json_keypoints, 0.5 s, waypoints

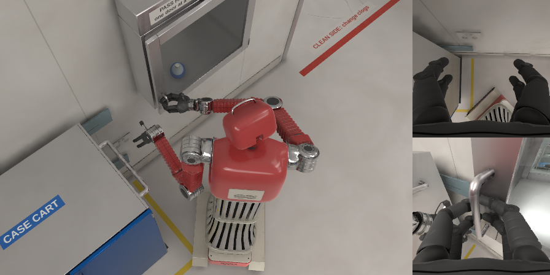R 390 426 1053, 17 96 -24, 98 -18 0, 0, tips 18 -10 146, 18 2 144, -18 8 145, -18 -5 146. L 285 529 850, 35 35 -87, 71 -71 0, 118, tips 18 67 147, 18 -67 147, -18 -67 146, -18 67 147. Camera -668 158 2797, 45 2 -89, 7 -100 1
{"right": {"points": [369.7, 311.0, 1081.6, 380.3, 427.4, 1053.0, 400.0, 423.9, 1052.9], "thumb": [18.4, -9.9, 145.7], "index": [18.4, 1.9, 144.2], "middle": [-18.4, 7.8, 145.4], "ring": [-18.4, -5.5, 145.7]}, "left": {"points": [243.2, 486.0, 953.8, 333.8, 479.7, 849.3, 236.3, 577.3, 850.0], "thumb": [18.5, 66.8, 146.6], "index": [18.4, -67.1, 146.7], "middle": [-18.4, -66.6, 146.5], "ring": [-18.4, 66.6, 146.7]}}

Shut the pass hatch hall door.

{"right": {"points": [387.5, 336.8, 1081.6, 403.5, 452.5, 1052.4, 423.0, 448.1, 1052.5], "thumb": [18.4, -7.4, 144.1], "index": [18.4, 1.7, 144.5], "middle": [-18.4, 3.8, 144.7], "ring": [-18.4, -2.1, 144.5]}, "left": {"points": [243.7, 486.8, 953.2, 334.2, 480.4, 848.7, 236.8, 577.9, 849.3], "thumb": [18.4, 67.5, 146.7], "index": [18.4, -66.6, 146.6], "middle": [-18.4, -66.4, 146.6], "ring": [-18.4, 66.6, 146.8]}}
